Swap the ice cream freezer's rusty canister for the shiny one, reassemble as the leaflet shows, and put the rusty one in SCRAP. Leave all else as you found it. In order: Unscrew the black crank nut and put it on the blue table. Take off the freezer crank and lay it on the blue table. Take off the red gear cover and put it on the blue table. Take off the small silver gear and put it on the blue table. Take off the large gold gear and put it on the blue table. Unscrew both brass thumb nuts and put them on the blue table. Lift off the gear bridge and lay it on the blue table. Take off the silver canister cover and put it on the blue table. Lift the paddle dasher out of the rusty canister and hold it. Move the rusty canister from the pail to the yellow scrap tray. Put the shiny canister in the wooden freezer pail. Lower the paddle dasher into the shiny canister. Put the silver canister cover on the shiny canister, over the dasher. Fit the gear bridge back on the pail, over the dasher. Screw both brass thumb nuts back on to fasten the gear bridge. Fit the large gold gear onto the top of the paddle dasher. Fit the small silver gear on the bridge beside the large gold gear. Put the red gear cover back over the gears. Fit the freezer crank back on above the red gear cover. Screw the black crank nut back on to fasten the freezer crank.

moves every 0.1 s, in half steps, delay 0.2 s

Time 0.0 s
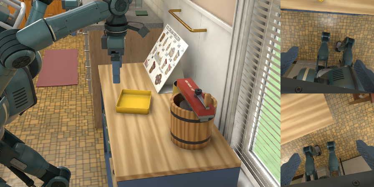C527 R479602472500600499501499400110e416571441 L433593557499600500502500400110e389566610

hold
R500496500 L500496500
R500488500e500486500 L500486500e500486500
R500474500e500472500 L500474500e500472500
R500460500e500460500 L500462500e500460500
R500452500e501458502 L500452500e501456497
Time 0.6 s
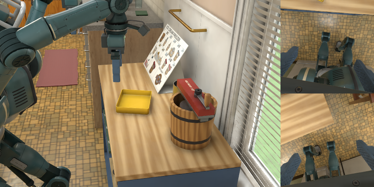C527 R479600472500600499501499400110e416570441 L433591557499600500502500400110e389565610

R500446500e501456506 L500446500e502454496
R500452500e500458504 L500450500e501456497
R500456500e500458500 L500456500e500458500
R500460500e500458500 L500460500e500458500
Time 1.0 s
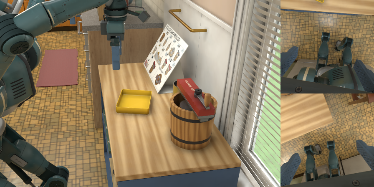C527 R479590472500600499500499400110e416561441 L433580557499600500502500400110e389556610

R500460500e499458498 L500462500e501458502
R500460500e499458498 L500460500e501458502
R500456500e500458500 L500456500e500458500
R500456500e500458500 L500456500e500458500
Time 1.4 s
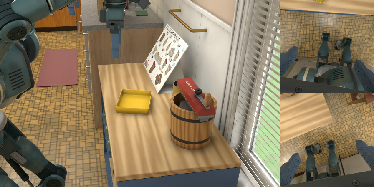C527 R479581472500600499501499400110e416552442 L433572557499600500502500400110e389547610

R500460500e500458500 L500460500e500458500
R500462500e499458498 L500462500e498458501
R500460500e499458498 L500460500e498458501
R500458500e500458500 L500458500e500458500
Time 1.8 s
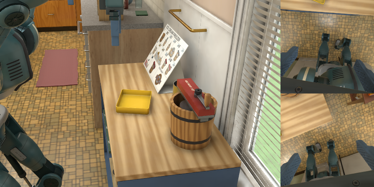C527 R479572472500600499501499400110e416544442 L433563557499600500502500400110e389538610

R500462500e501458497 L500462500e499460503
R500474500e499462494 L500474500e499464505
R500488500e499478494 L500488500e500480504
hold
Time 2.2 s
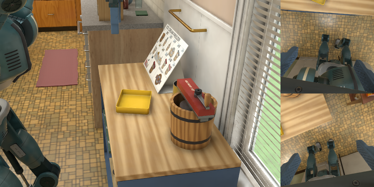C527 R479564472500600499501499400110e416535441 L433554557499600500502500400110e389529610

hold
hold
hold
B501499502
B506495512
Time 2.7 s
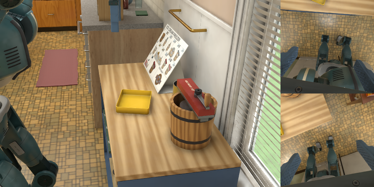C527 R479563472500600499500499400110e416532440 L433554557499600500502500400110e389527610

B513488527
B522481543
B529475556
B534471565
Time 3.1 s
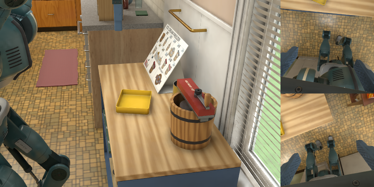C527 R483563475500600499504499400110e421532441 L433554558500600500505500400110e388527609

B536469571
B538468574
B537469572
B534471566
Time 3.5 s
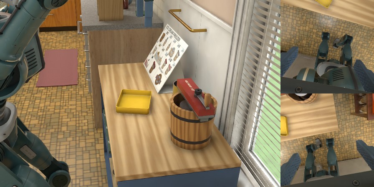C527 R502563487500600499522499402110e447532443 L439554560499600500523500403110e384527603

B529476556
B522481544
B514488529
B506494514
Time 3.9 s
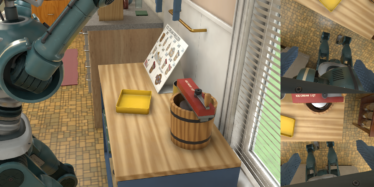C527 R520564505500600499541499409110e475532451 L444554564499600500542500409110e382527595

hold
hold
hold
hold
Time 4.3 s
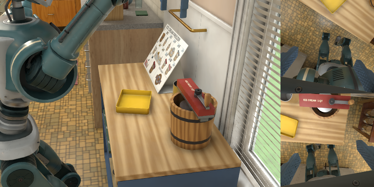C527 R524563511500600499546499411110e482532454 L444554566499600500547500412110e381527593

hold
hold
hold
R510520501500516500494e513512495 L510528517500496500490e508518525
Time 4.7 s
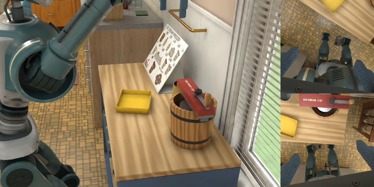C527 R524563511500600499545499411110e481532454 L444554566499600500546500411110e381527593

R520540502500532500487e523518491 L520558537500494500477e512534544
R527552503500538500500e519518493 L529580553500492500500e510538548
R525550504500538500494 L531586556500490500480e505534539
R523548500500540500500e520520495 L529590557500490500500e505534536
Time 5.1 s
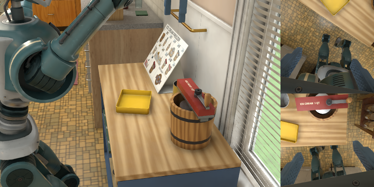C527 R526569511500600499532499405097e484534453 L447561570499600500549500413090e383530598

R523550500500540500493e525524495 L529588557500490500484e506534534
R527552503500540500500e523524496 L532590558502490499500e508536533
R525550504500540500494e523526496 L533592560502490499483e511536531
R524550502502540499500 L531592561499490498500
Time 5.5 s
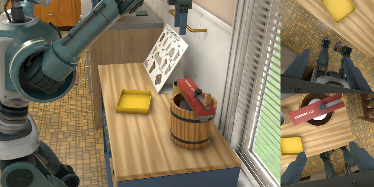C527 R532579511500600499504499400084e488538452 L453580582499600500555500417062e384538606

R524550502502540499494 L531588556499490498487e518550534
R524550502500540500500e521528499 L527578549502490499500e517546529
R524550502500538500493e528536500 L522562541502492499500
R526548501500538500500 L513536522
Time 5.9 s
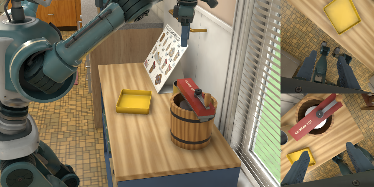C527 R537590511500600500474500403072e492543451 L460600594500600499561500421040e388546612

R525548499500540500494
R524548502500540500500 L498500501
R524550502502540499493e520532502 L498498501
R524550502502538499500
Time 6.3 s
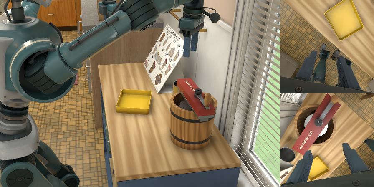C527 R542600512500600499448499415059e496549452 L462606598500600500563500423040e390551615

R526552501500538500494
R524550502500540500500
R524550502500540500494
R524548502500538500500e516536507
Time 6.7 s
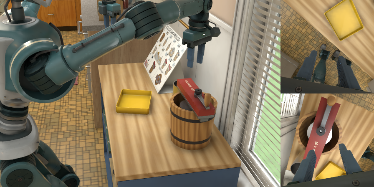C527 R548611512500600499426500433046e500555453 L462606598500600500563500423040e390551615

R523544503502534499500e518540503
R514528501502522499500
hold
hold
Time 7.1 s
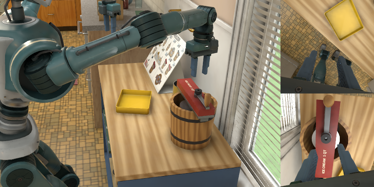C527 R552621512500600500411500455040e503562455 L462606598500600500563500423040e390551615

L500500500
R500504500500502500500
R500518500500514500500
R500532500498528501500
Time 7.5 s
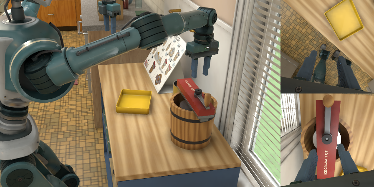C527 R552621512500600500410501456040e503563455 L462606598500600500563500423040e390551615

R500540500499536503500
R500540500501536502500
R502542499500536500500
R502540499500536500500e509524495
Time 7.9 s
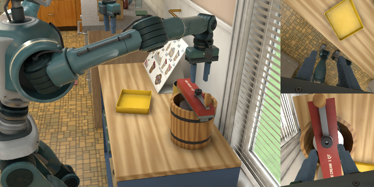C527 R552628512499600500403499475040e504565456 L462606598500600500563500423040e390551615

R498540501500536500500
R500536500500540500500
R500522500500562500500
R500506500500590500500e502506499
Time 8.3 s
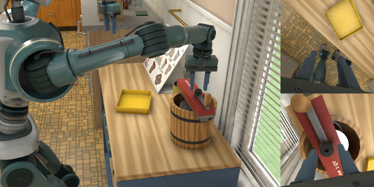C527 R553636512500600500400500502040e506569455 L462606598500600500563500423040e390551615

R500500500500604500500
R500500500500608500500
R501498502500608500500e500500500
R500498500500608500500
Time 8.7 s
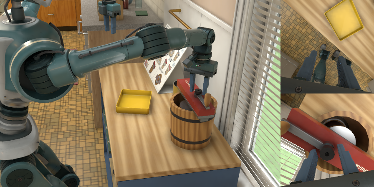C527 R553638512500600500421500561040e506570455 L462606598500600500563500423040e390551615

R501500497501608502500
R500500500501608502500
R500500500498608501500e501506502
R498500501498608501500
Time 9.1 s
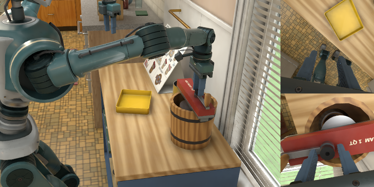C527 R553638512500600500488499599040e506570455 L462606598500600500563500423040e390551615

R500502500500608500500
R500500500500608500500e500498500
R500500500501608502500
R500500500501608502500
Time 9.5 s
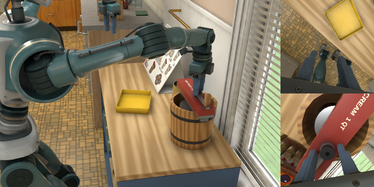C527 R553638512500600500561500579040e506570455 L462606598500600500563500423040e390551615

R502500499498608501500
R500500500498602501500
R500500500500566500500
hold
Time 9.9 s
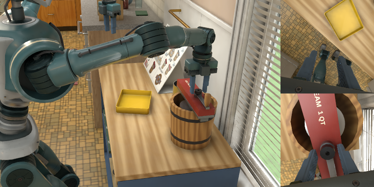C527 R553638512500600500599500513040e505569456 L462606598500600500563500423040e390551615

hold
R500500500500500500460
hold
hold
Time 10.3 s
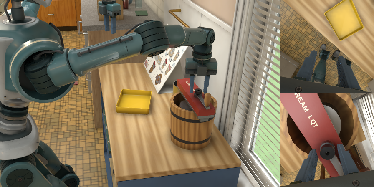C527 R553638512500600500600500493039e505568456 L462606598500600500563500423040e390551615

hold
hold
hold
R498500501500456500500
R498500501500414500500
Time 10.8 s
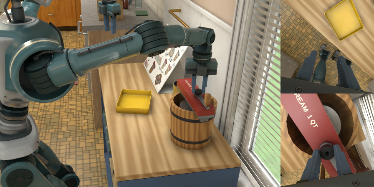C527 R553638512500600500600500493026e505568456 L462606598500600500563500423040e390551615

R498500501500392500500
R498500501500390500500
R498500501500392500500
R498500501502394499500
